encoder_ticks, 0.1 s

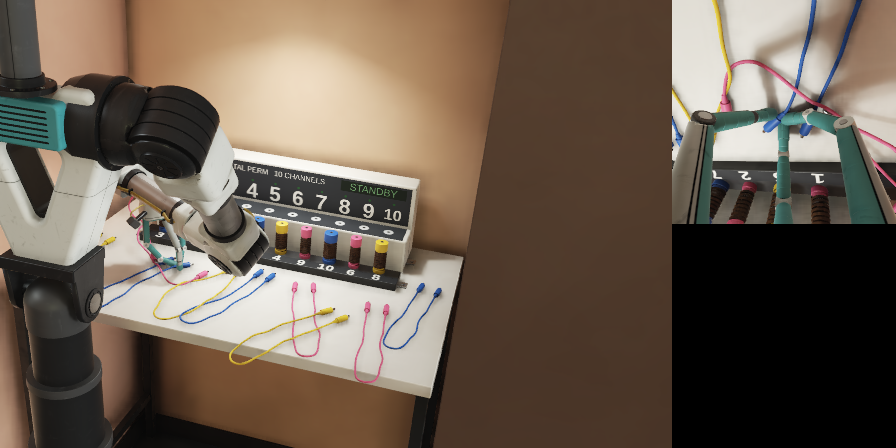R joints 38 5 -68 92 24 -109 18, 514 37 9, 17 -20 -96, 66 75 -4, 3, tips 0 -16 197, 1 1 196, -6 3 197. Torso joints 493. Base. Camera -886 -646 864, 88 19 -43, 25 -97 8
2485,2102,1277,3090,2316,809,2255,3,0,-16,197,1,1,196,-6,3,197,493,0,0,2048

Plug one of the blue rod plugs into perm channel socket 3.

2487,2105,1284,3104,2323,800,2252,38,0,11,187,-27,-16,179,29,-16,178,493,0,0,2048
